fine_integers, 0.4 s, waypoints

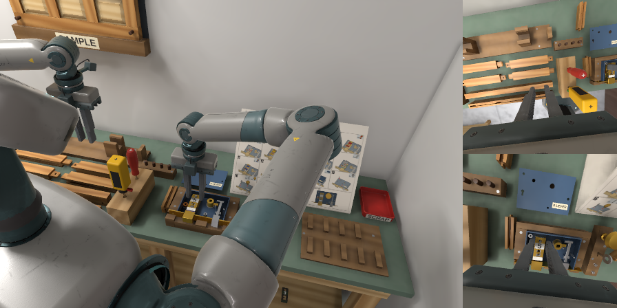R 521 60 71, -1 0 -100, 28 -96 0, 31. L 426 385 231, -1 0 -100, 28 -96 0, 24. Base. Camera -41 -332 805, 69 34 -64, 47 -88 5
52090,6003,7077,31081,4437,-183,3146,42570,38549,23132,31078,4435,-125,2446,0,0,0

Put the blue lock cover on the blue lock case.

54196,6644,7982,30258,8280,-213,7146,42560,38483,23154,31099,4439,-110,2446,18,2,5
